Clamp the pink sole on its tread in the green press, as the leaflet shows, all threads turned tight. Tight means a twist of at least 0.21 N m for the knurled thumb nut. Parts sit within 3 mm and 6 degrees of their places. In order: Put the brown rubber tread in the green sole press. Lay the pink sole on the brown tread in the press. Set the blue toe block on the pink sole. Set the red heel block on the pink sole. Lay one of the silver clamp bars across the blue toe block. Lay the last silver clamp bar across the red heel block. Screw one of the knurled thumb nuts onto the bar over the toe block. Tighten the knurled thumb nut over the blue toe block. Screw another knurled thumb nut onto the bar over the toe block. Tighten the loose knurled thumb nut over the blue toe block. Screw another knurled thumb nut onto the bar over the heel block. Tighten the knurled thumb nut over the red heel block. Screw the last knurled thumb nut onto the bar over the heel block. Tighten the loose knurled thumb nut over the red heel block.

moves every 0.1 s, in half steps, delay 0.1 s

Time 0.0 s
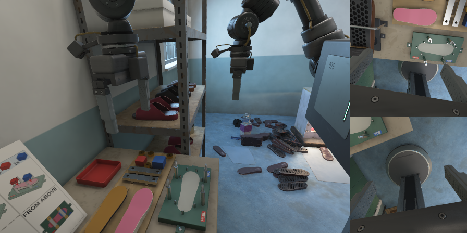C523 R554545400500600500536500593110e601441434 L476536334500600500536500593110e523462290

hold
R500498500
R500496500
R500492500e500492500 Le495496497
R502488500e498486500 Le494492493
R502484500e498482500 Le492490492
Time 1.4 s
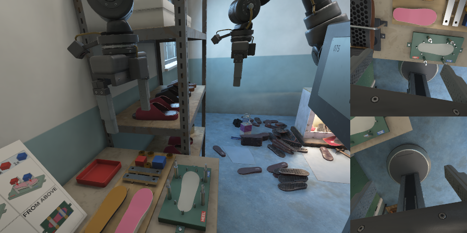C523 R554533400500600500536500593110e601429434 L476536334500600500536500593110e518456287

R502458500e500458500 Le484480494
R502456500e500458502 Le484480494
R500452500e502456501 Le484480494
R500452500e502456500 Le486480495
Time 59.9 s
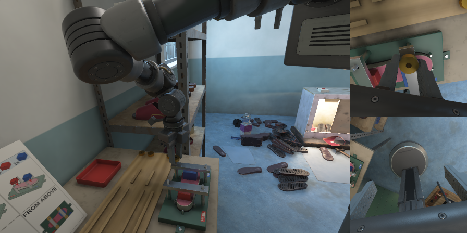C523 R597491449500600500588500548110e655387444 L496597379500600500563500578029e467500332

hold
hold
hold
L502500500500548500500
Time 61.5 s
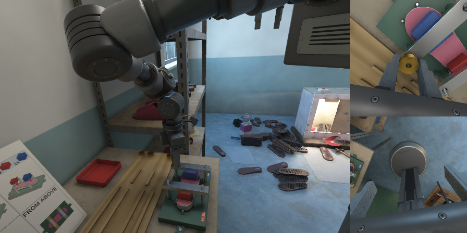C523 R597491449500600500588500548110e654387445 L496599379500600500518500402029e467499334

L500500500500618502500
L502500500500618500500e497492505
L502500500500620500500
L502500500500620500500
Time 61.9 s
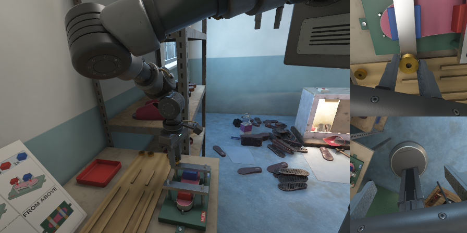C523 R597491449500600500588500548110e654387445 L496599379500600500437500422029e466498335

L502500500500620500500
L502500500500620500500
L502500500500620500500e498494507
L502500500500618500500
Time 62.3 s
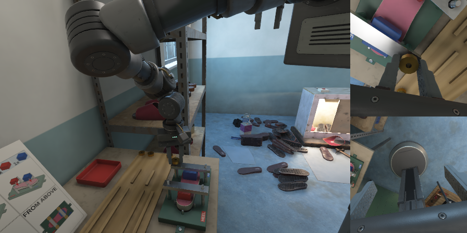C523 R597491449500600500588500548110e654387445 L496599379500600500400500498029e466497336

L502500500500618500500
L502500500500620502500
L502500500500618502500e498492507
L502500500500618500500
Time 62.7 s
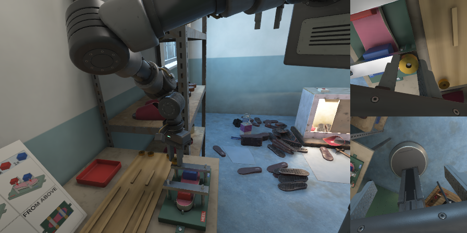C523 R597491449500600500588500548110e654387444 L496599379500600500434500575029e466496337

L502500500500612500500
L502500500500572500500
hold
hold
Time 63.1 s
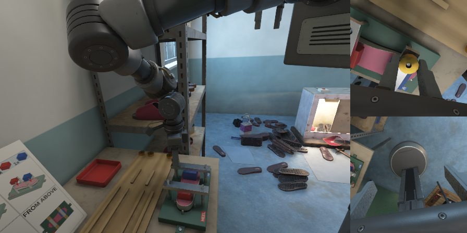C523 R597491449500600500588500548110e654387445 L496599379500600500501500600029e465495338

hold
L502500500500498500510
L502500500500488500507
L502500500500448500500
L500498500500404500500
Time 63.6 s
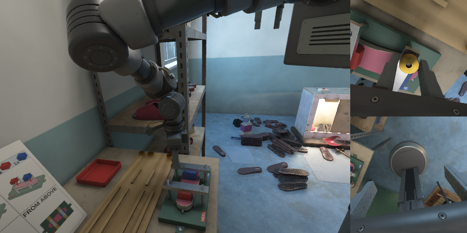C523 R597491449500600500588500548110e654387445 L496599379500600500499500600039e465495338

L498498500500382500500e499500496
L498500500500378500500
L498500500502378500500
L500500498500378500500
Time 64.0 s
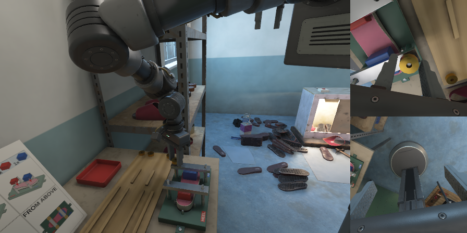C523 R597491449500600500588500548110e654387445 L496599379500600500430500571036e466495337

L500500500500378500500
L500500502500378500500e500502500
L500500500500378500500
L500500500500378500500
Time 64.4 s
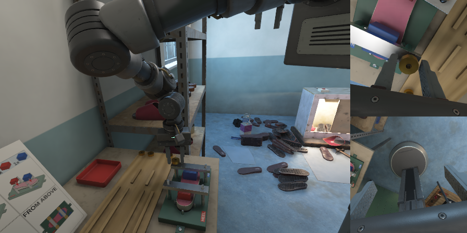C523 R597491449500600500588500548110e654387445 L496599379500600500400500490036e466497336

L501500498500378500500
L502500500500378500500
L500498500500378500500e502504500
L500500500500378500500
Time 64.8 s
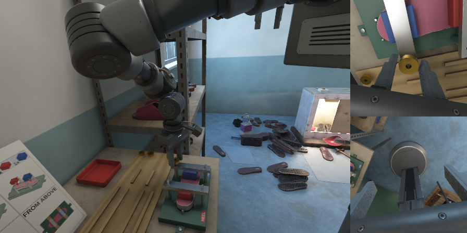C523 R597491449500600500588500548110e654387445 L496599379500600500444500417036e467498335

L500500502502378500500
L500500500502378500500
L500498500500380498500e500500498
L500500500500380498500
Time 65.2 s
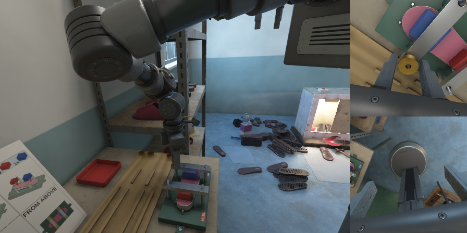C523 R597491449500600500588500548110e654387445 L496599379500600501530501405036e467499333

L500500500500378500500
L502500500500380500500
L502500500500378500500
L500500500500378498500e500500500
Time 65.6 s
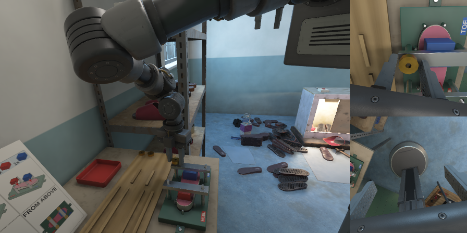C523 R597491449500600500588500548110e654387444 L496599379500600500592500462036e467500333

L500500500500378498500
L500498500500386500483
L502500500500426500500
L500500500500476500500
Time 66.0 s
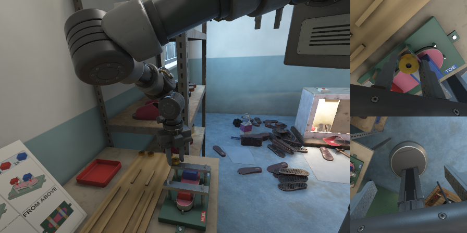C523 R597491449500600500588500548110e655387444 L496599379500600500589500546036e467501332

L500500502500542500500
L500500500500594500500
L500500502500618500500
L500500502500624500500e498492507
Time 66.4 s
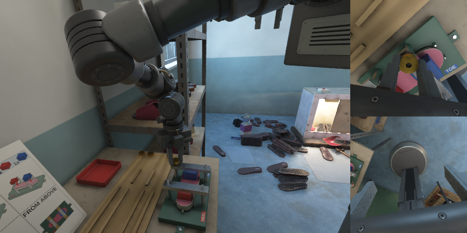C523 R597491448500600500588500548110e655387444 L496599378500600500596500527027e468501332

L500500502500624500500
L502500501500622502500
L502500501500624502500
L502500501500624500500e496492507
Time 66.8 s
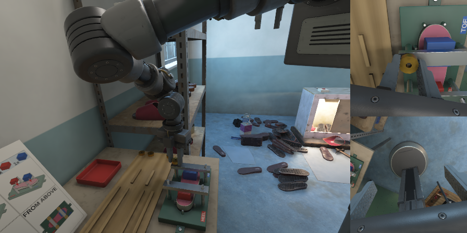C523 R597491448500600500588500548110e654387445 L496599379500600500581500442027e467500333

L502500501500624500500
L502500500500624502500
L502500500500622502500
L504500499500622500500
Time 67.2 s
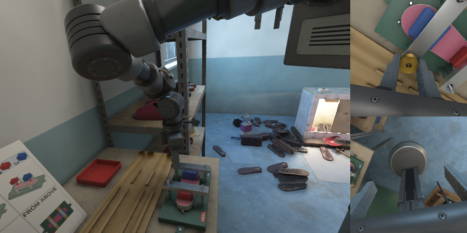C523 R597491449500600500588500548110e655387444 L496599379500600500505500400027e467498334

L504500499500624500500
L504500499500624500500e497492505
L504500499500624500500
L501500498500624500500
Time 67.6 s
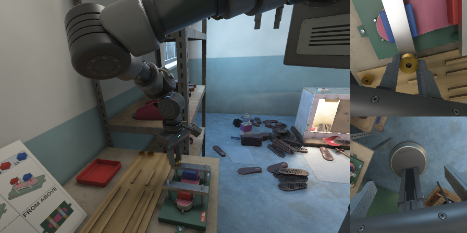C523 R596491449500600500588500548110e655387445 L496599379500600500425500434027e466498335

L501500498500622500500
L501500498500624500500e497492505
L501500498500624500500
L501500498500624502500
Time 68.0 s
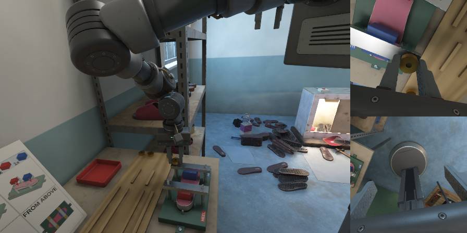C523 R597491449500600500588500548110e654387445 L496599379500600500402500517027e466496336

L500500498500622502500
L500500498500622500500
L500500498500624500500e498492507
L500500498500614502500
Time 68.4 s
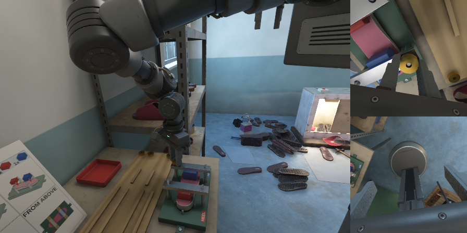C523 R597491449500600500588500548110e654387445 L496599379500600500452500588027e466496337

L500500498500574500500
hold
hold
hold
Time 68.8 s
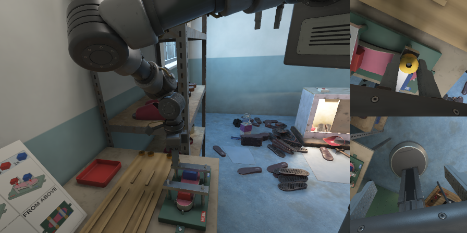C523 R597491449500600500588500548110e654387444 L496599379500600500505500600027e465495338

L500500500500498500510
L500500500500488500509
L500500500502448500500
L500500500502404500500
L500500500500382500500e501504498
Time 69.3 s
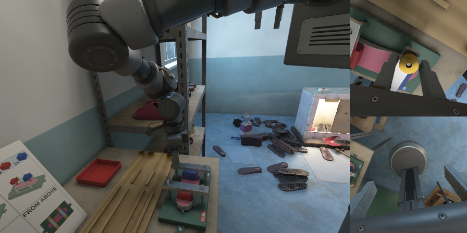C523 R597491449500600500588500548110e654387445 L496599379500600500490500599036e465495337

L500500500500378500500
L500500500500378500500
L500500500500376500500
L500500500500376498500e500500498
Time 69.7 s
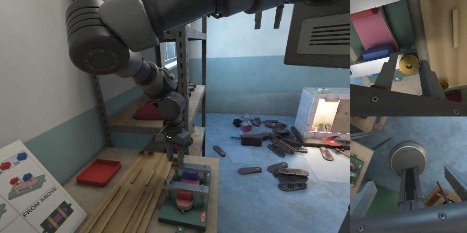C523 R597491449500600500588500548110e654387445 L496599379500600501418500557036e466496336

L500498500500376500500
L500498500500378500500
L502500500500378500500
L502500500500378500500
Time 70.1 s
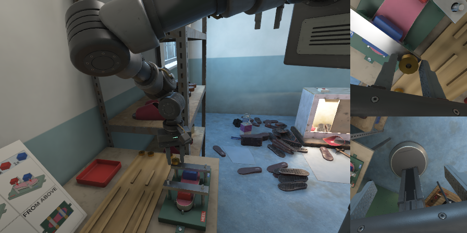C523 R597491449500600500588500548110e654387445 L496599379500600500404500471036e466497336

L500500500500376500500
L500500500500376500500e500502498
L500500498500376500500
L500500502502378500500
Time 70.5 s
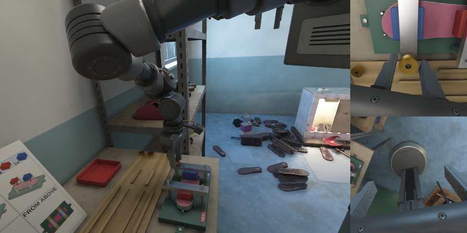C523 R597491449500600500588500548110e654387445 L496599378500600500463500407036e467498335

L500500500500378498500
L500500500500378498500
L500500500500376500500e500500500
L500500500500376500500
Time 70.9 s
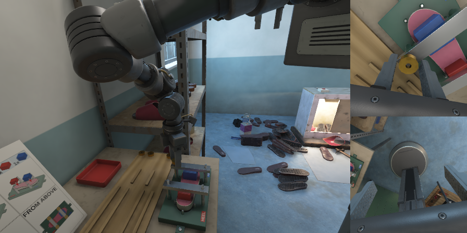C523 R597491449500600500588500548110e655387444 L496599379500600500548500412036e467500333

L500498502500378500500
L502500500500378500500
L502500500500378500500
L500500500500378500500
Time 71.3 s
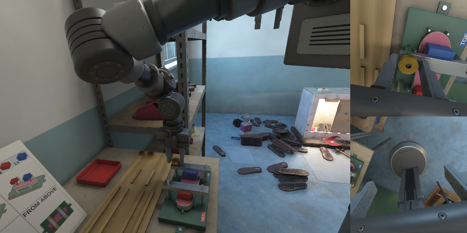C523 R597491449500600500588500548110e654387445 L496599379500600500599500483036e467500333

L500500500500384498483
L500500500500426500500e500500498
L500500500500478500500
L500500500500542500500
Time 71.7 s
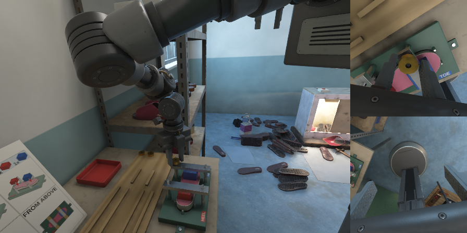C523 R597491449500600500588500548110e654387445 L496599379500600500583500555029e468502332

L500500500500594500500
L500500500500618500500
L500500500500622500500e495490505
L500500500500624500500
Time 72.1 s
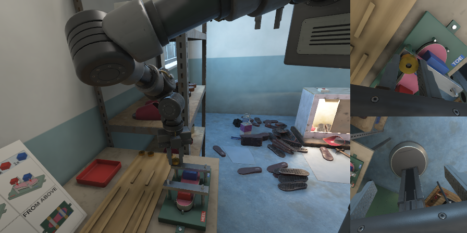C523 R597491449500600500588500548110e654387445 L496599379500600500600500505028e468501332

L502500500500624500500
L502500500500624500500
L502500500500624500500
L502500500500624502500
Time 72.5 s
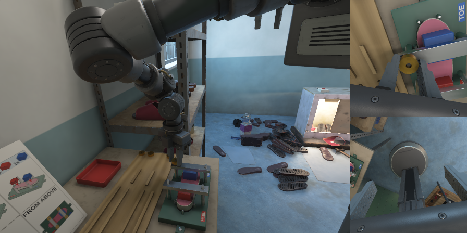C523 R597491449500600500588500548110e655387444 L496600379500600500567500425028e467500333

L502500500500624502500e498492507
L502500500500624500500
L502500500500622500500
L502500500500624500500
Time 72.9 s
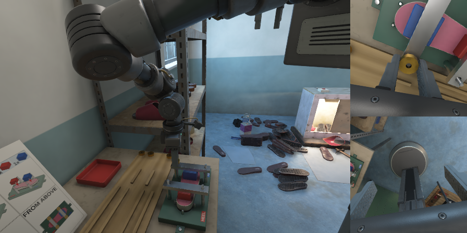C523 R597491449500600500588500548110e654387445 L496600379500600500483500401028e467498335

L502500500500624500500
L502500500500624500500e498492507
L502500500500624500500
L501500498500624500500
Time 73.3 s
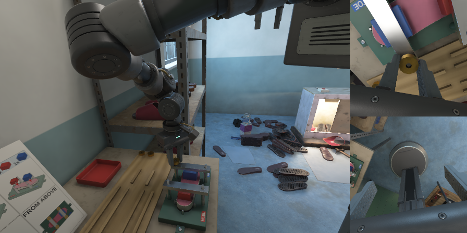C523 R597491449500600500588500548110e654387445 L496600379500600501412500452028e466497335

L501500498500624502500
L501500498500624502500
L501500498500622502500e498492509
L501500498500622502500
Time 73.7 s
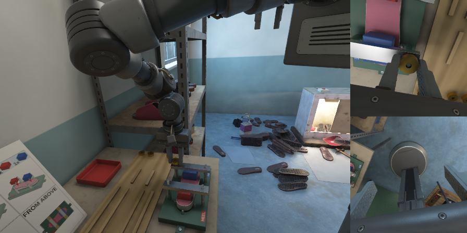C523 R597491449500600500588500548110e654387445 L496600379500600501408500539028e466497336

L500500498500624502500
L500500498500624502500
L500500498500616502500
L500498500500574500500
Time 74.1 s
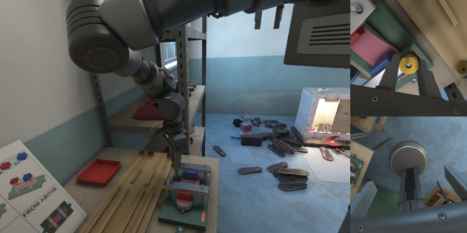C523 R597491449500600500588500548110e654387445 L496600379500600501473500596028e466495337

L500498500500528500500
hold
hold
L500498500500498500510
L500498500500488500508
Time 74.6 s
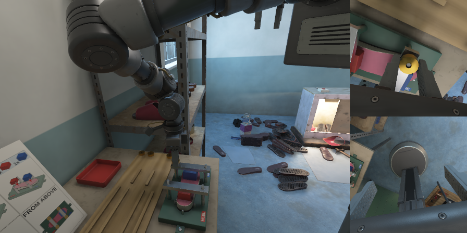C523 R597491449500600500588500548110e654387445 L496600379500600500505500600028e466495337

L500498500500448500500e499496502
L500500500500404500500
L500500500500380500500
L500500500500378500500
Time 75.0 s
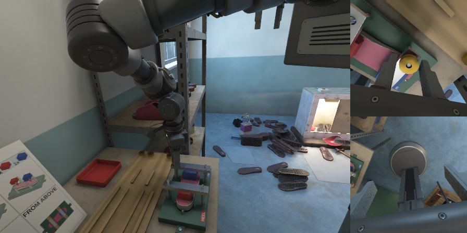C523 R597491449500600500588500548110e654387445 L496600379500600500470500595036e465495337

L502500500500376500500
L500500500500376500500
L500500500500378500500e500502498
L500500500500376500500
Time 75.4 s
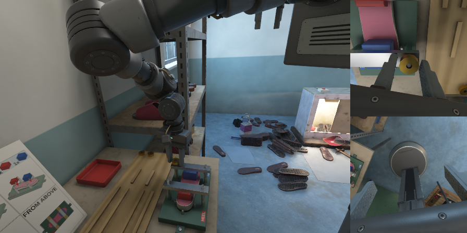C523 R597491449500600500588500548110e654387445 L496600379500600500407500536036e466497336

L502500500500378498500
L500498500500376500500
L500498500500378500500
L500500500500378500500e501504498
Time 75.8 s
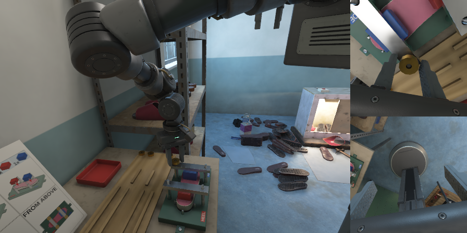C523 R597491449500600500588500548110e655387444 L496600379500600500414500450036e466498335

L501500498500378500500
L500500500500378500500
L500500500500376500500
L500500500500376500500e500502498
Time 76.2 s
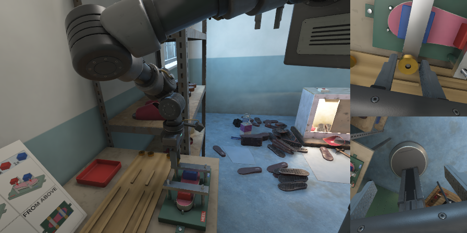C523 R597491449500600500588500548110e654387445 L496600379500600500484500401036e467499334

L500500500502378500500
L500500500500376500500
L500500500500376498500
L500500502500378498500
